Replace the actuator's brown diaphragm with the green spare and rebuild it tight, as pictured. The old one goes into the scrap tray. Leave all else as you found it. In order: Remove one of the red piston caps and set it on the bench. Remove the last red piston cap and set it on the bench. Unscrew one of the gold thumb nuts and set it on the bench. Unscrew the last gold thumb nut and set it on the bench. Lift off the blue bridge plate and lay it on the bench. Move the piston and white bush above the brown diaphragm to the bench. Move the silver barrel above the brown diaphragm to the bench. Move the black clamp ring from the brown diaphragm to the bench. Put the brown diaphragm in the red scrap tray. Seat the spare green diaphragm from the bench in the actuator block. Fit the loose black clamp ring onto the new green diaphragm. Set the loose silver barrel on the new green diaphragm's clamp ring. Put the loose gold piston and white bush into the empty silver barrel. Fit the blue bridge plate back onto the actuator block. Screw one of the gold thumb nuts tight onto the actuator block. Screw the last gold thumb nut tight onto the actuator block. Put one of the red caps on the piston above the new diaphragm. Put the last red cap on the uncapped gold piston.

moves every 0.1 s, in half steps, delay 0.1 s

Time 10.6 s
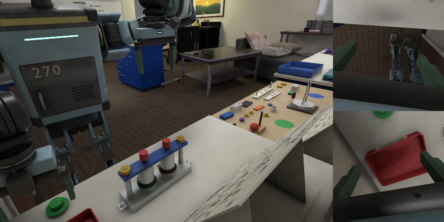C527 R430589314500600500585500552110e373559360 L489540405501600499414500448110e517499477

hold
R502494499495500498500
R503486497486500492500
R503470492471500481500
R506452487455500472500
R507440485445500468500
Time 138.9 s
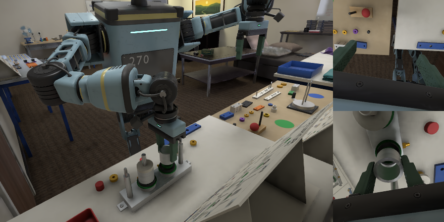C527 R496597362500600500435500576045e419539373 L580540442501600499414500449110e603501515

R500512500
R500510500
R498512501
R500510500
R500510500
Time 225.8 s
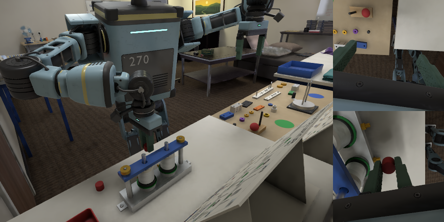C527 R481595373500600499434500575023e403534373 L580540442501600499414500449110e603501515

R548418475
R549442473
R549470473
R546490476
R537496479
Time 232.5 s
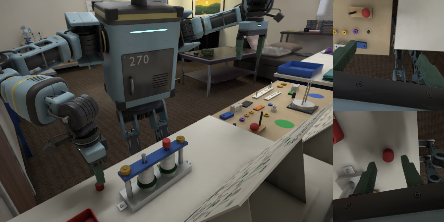C527 R444607352500600500435500576045e375533382 L580541442501600499414500449110e603501515

R499546498
R500538500
R498524501
R500512500
hold
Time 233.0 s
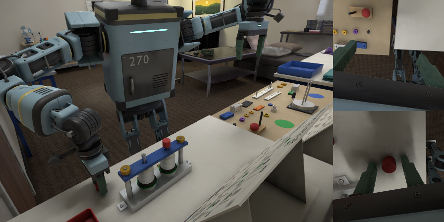C527 R444616351500600500435500576045e376537382 L580541442501600499414500449110e603501515

hold
R498500501498500501460
R498500501500500500460
R500500500500500500460
R500500500500500500471
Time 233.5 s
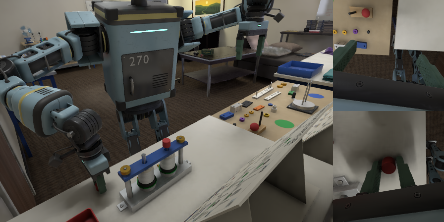C527 R444616352500600500435500576024e376537382 L580541442501600499414500449110e603501515

hold
R500500500
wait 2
R500486500
R502468499
R513450499
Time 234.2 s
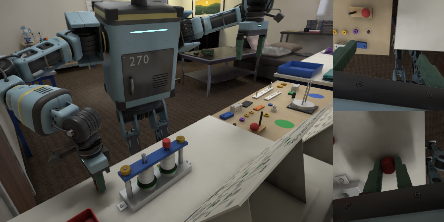C527 R444615352500600500435500576023e376537382 L580541442501600499414500449110e603501515

R528436500
R547424499e529474480
R561418498
R570416499
R573418500
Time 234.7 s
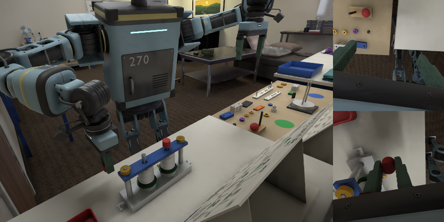C527 R453597351500600500435500576023e381531378 L580541442501600499414500449110e603501515

R573430500
R575446499
R577468500
R577484499e572490487
R559496499e559492492
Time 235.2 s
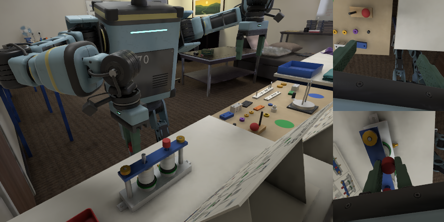C527 R476580351500600500435500576023e399527372 L580541442501600499414500449110e603501515

R540498498
R517502500
R504502500
hold
hold
hold
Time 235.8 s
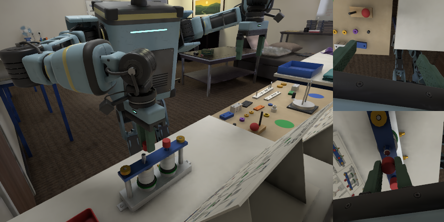C527 R483580351500600500435500576023e408526371 L580541442501600499414500449110e603501515

R497500497
R494502496
R492502495
R492502495
R493502492
R493504492
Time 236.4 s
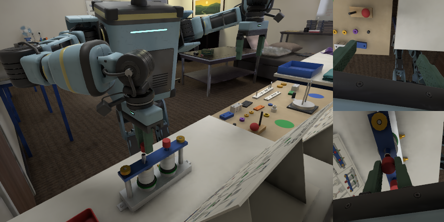C527 R482580350500600500435500576023e407526371 L580541442501600499414500449110e603501515

R493506494
R495508498
R497510499
R500510500
R500510500
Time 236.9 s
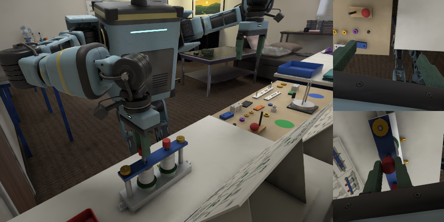C527 R480582349500600500435500576023e406527372 L580541442501600499414500449110e603501515

R500512500
R500512500
R500514500501500502500
R500518500
R500520500
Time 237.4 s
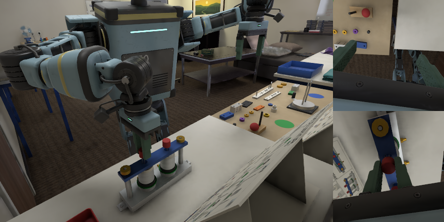C527 R480584349500600500435500576023e406528372 L580541443501600499414500449110e603501515

R500510500
R498512501
R499516498
R499520498
R498522501
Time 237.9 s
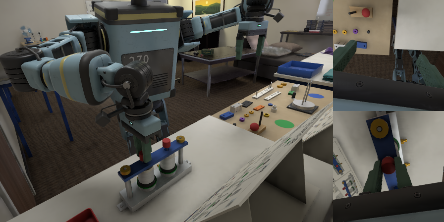C527 R480586349500600500435500576023e406529372 L580541443501600499414500449110e603501515

R497524499
R501502497
R499502498
R499504498 L501498497
hold
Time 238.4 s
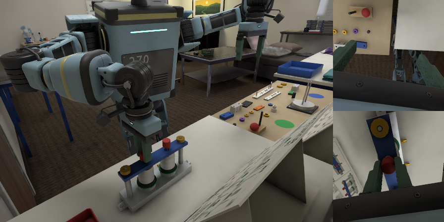C527 R480586349499600500435499576023e407529372 L580541442500600500414500449110e603501515

hold
hold
R497504499500500500522
R498502501
hold
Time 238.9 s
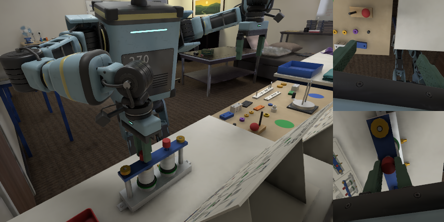C527 R480586349500600500435500576024e406529372 L580541443501600499414500449110e603501515

hold
R500498500
hold
hold
hold
R500488500
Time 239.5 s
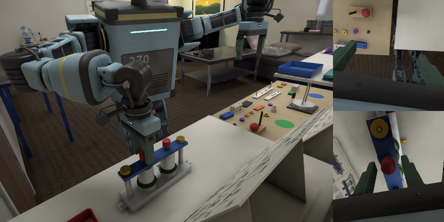C527 R480586349500600500435500576045e406529372 L580541442501600499414500449110e603501515

R500470500
R493450503
R483438506500500500525
R466434513
R454440520
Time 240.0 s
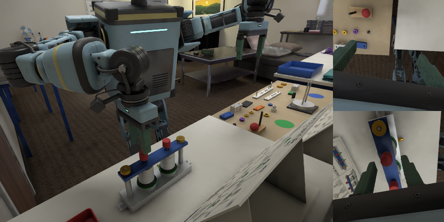C527 R478576349500600500435500576050e404525372 L580541442501600499414500449110e603501515

R460456518
R473474513
R487488505
hold
hold
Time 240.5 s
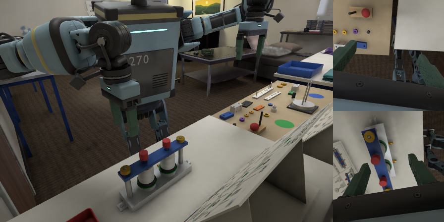C527 R470566353500600500435500576070e395521373 L580541442501600499414500449110e603501515

hold
hold
hold
hold
hold
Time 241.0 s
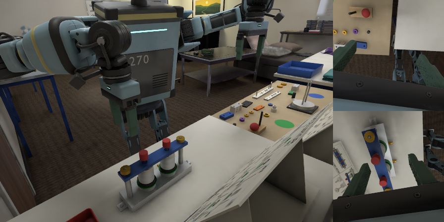C527 R470566353500600500435500576070e396521373 L580541442501600499414500449110e603501515

hold
hold
hold
hold
hold
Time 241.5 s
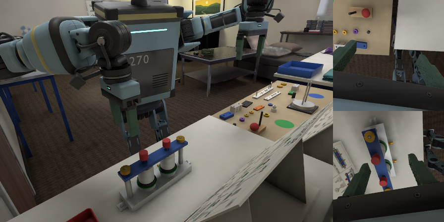C527 R470566353500600500435500576070e396521373 L580541442501600499414500449110e603501515

done
